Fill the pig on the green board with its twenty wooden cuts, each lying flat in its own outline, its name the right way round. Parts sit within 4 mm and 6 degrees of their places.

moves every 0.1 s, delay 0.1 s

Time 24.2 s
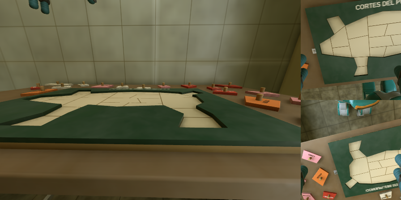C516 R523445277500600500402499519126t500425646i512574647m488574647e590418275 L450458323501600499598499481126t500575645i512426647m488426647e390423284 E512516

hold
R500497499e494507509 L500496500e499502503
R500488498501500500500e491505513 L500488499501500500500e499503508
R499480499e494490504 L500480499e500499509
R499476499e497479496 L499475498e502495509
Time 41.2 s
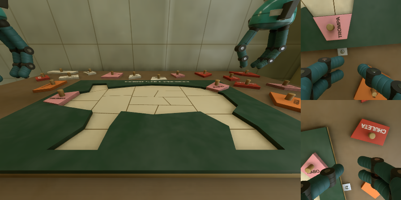C528 R583509336500600500599500488020t500481646i512518647m488519646e620444273 L424511302501600500484500401019t500519646i512482647m488482647e370446254 E500528

R557500507 L464501483499517501500
R557502506 L464502484499517501500
R553503506 L467502485500517500500
R546505506 L471503486500515500500
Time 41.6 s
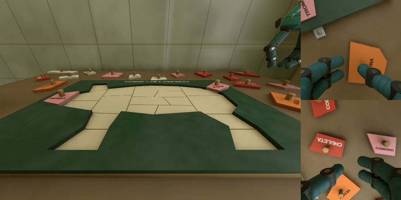C528 R609510339499600500599500488020t500481646i512518647m488519646e625446267 L409511295501600499459500409019t500519646i512482647m488482647e366442237 E500528

R536511504e501503500 L477509489500511500500
R527517503 L483515492500508500500
R516521502 L490519495499505500500
R508522501 L495519498499503500500
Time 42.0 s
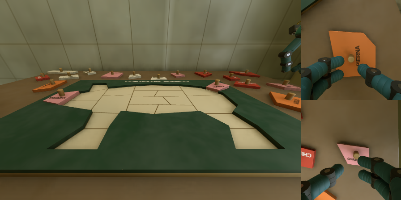C528 R623515341500600500599500488020t500481646i512518647m488519646e626448267 L400516290501600500445500417019t500519646i512482647m488482647e365438227 E500528

R503514501 L498513500
hold
hold
hold
R500505501t500504500i500496500m500497500 L501506500t500495500i500504500m500504500
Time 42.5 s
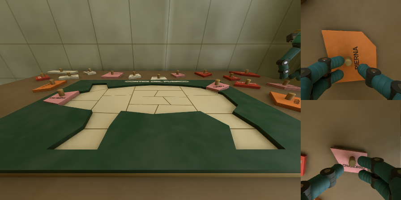C528 R625520341500600500599500488020t500481646i512518647m488519646e626450268 L399520290501600499444500417019t500519646i512482647m488482647e365439228 E500528

R500510502t500505500i500495500m500496500 L501511501t500494500i500505500m500505500
R500511501t500505500i500495500m500496500 L501512501i500505500m500505500
R501509500t500505500i500495500m500496500 L500510501t500494500i500505500m500505500
R500506500t500505500i500495500m500496500 L500507500t500494500i500505500m500505500
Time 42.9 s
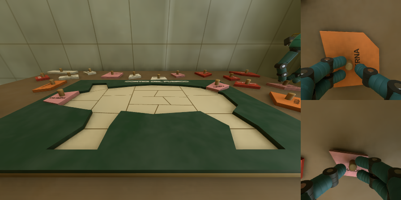C528 R625524341500600500599500488012t500485646i512514647m488515646e626452269 L399524290501600499444500417010t500513646i512486647m488486647e365440229 E500528

R500503500t500505500i500495500m500496500 L500504500t500494500i500505500m500505500
Rt500505500i500495500m500496500 Lt500499500i500506500m500506500
Rt500501500i500495500m500495500 Lt500497498i500502499m500502499
Rt500502499i500499499m500499499 Lt500495497i500503498m500503498
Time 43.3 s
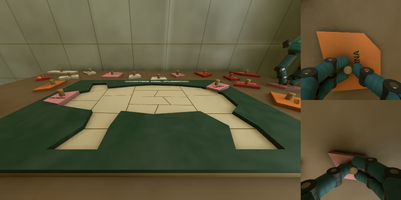C528 R625525341500600500599500488004t500490646i512509647m488512647e626452269 L399526290501600499444500417003t500510646i512490647m488490647e365441230 E500528

Rt500504498i500498499m500498499
Rt500505498 Lt500494498i500504499m500504499
Rt500505498i500497499m500497499 Li500504499
R500498500 L500498500
R500487500 L500487499
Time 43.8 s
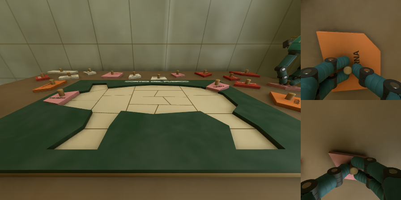C528 R625525341500600500599500488002t500491645i512508647m488511647e626452269 L399526290501600499444500417001t500509646i512490647m488491647e365441230 E500528

R498475500 L502475500
R491472496 L509472501501502500500
R483476490500498500500 L518475503500505500500
R473481485499497500500 L529480505500508500500
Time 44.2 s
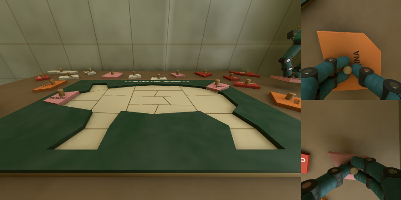C528 R623516341500600500599500488002t500491645i512508647m488511647e626449267 L401517291501600500443501418001t500509646i512490647m488491647e365439228 E500528

R464486480499496500500 L539485508500511500500
R454491476500495501500 L549490510500514500500e506509541
R449494473500494501500 L555494511500515500500
R447497471499494501500e501492494 L557496511500515500500
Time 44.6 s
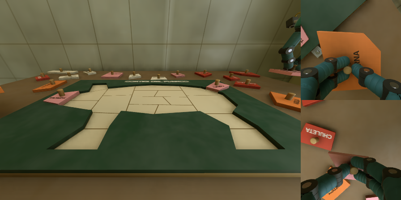C528 R608510332500600500600500494002t500491645i512508647m488511646e629445261 L417511294501600499430500429001t500509646i512490647m488491647e366442240 E500528

R446498470499494501500e499493498 L556498510500515500500
R446498471500495501500e496495504 L556499510501516500500
R447500471499495501500 L557500510501516499500
R447500471499494501500 L557500511500515499500e538506549
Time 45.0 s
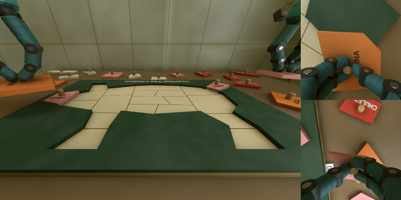C528 R581508317500600500600500504002t500491645i512508647m488511647e628442261 L445509299500600500413500450001t500509646i512490647m488491647e380448270 E500528

R446502471499494500500 L556502511500515500500
R447502471500494500500 L556503510501516500500
R447503471500494501500 L556503509500516500500
R451504473500495501500e478497527 L552504509500514500500
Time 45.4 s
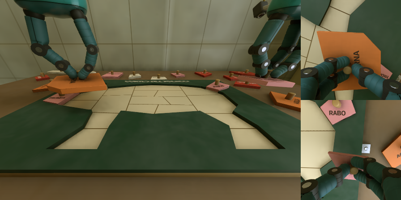C528 R561509306501600500599499512002t500491645i512508647m488511647e623441268 L467510303500600500405500469001t500509646i512490647m488491647e394450285 E500528

R457505477499495501500e476498526 L545505508501512499500
R466509482499496501500e478503523 L535504506501510499500
R475514486500497501500e482505518 L526502504500508500500
R485518491 L516502502500505500500
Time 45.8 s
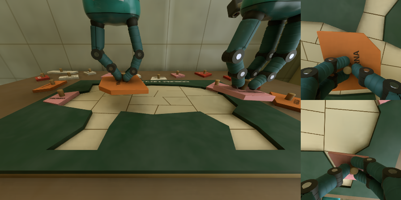C528 R542512296500600500598500519002t500491645i512508647m488511647e613442279 L486512307500600500401500488001t500509646i512490647m488491647e413453296 E500528

R492517496 L508501502
R497511498 L503500501
R499503499
hold
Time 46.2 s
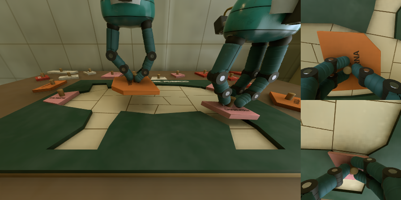C528 R537519293499600500598501520002t500491645i512508647m488511647e610445284 L491512308499600500400499492001t500509646i512490647m488491647e417454297 E500528

hold
R501501500500499500500
R501503500
R501503500
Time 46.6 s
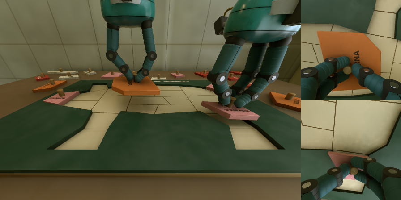C528 R537519293499600500598501521002t500491645i512508647m488511647e610445284 L491512308500600500400500492001t500509646i512490647m488491647e417454297 E500528

R501503500
R500506500
R500509500
R501508499
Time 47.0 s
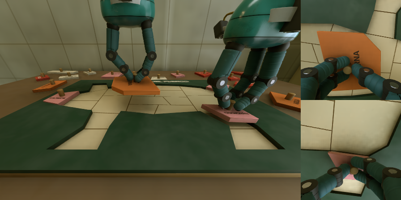C528 R538521293499600500598501521002t500491645i512508647m488511647e610446284 L491512308500600500400500492001t500509646i512490647m488491647e417454297 E500528

R501505497
hold
R501501499
hold
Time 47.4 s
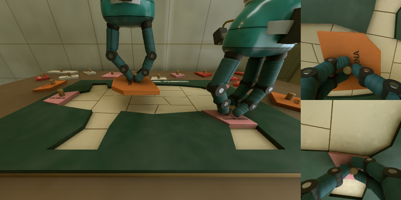C528 R538523292499600500598501521001t500491645i512508647m488511646e610447284 L491512308500600500400500492001t500509646i512490647m488491647e417454297 E500528

hold
Rt500502499i500499499m500498499 L500499500
Rt500501500i500501500m500501500 L500498500
Rt500499500i500502500m500502500
Rt500497500i500503500m500503500 L501499500
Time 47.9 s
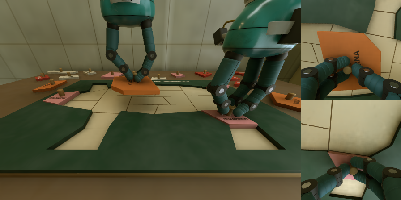C528 R538523292499600500598501521003t500490646i512508646m488511646e610447284 L491512308500600500400500492001t500509646i512490647m488491647e417453297 E500528

Rt500496499i500505500m500504500 L505499500500497500500
R500498500t500492499i500510500m500508500 L509499500500494500500
R500487500t500493500i500508500m500505500 L514498500500489500500
R501475500m500503500 L518498500500485499500
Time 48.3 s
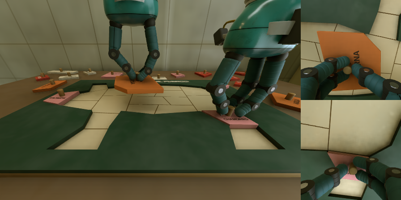C528 R538523292499600500598501521011t500486645i512513646m488515646e610447284 L493512308500600500401500488001t500509646i512490647m488491647e419453298 E500528

R508473499 L522498500500483499500
R518477499500499500500 L525498499500481499500
R531484498 L526498499500479500500e525495504
R541492497499498500500 L526498500499479500500e525494503
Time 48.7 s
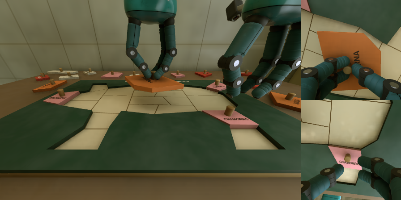C528 R542512292499600500598501522020t500481645i512518646m488518646e615442278 L502511308500600500407500463001t500509646i512490647m488491647e428453300 E500528

R549496496499498500500 L526499500500479499500
R555496496500498500500 L526499500500479499500
R558497496500498499500 L526499500500480499500
R558498496500498499500 L526500500500480499500
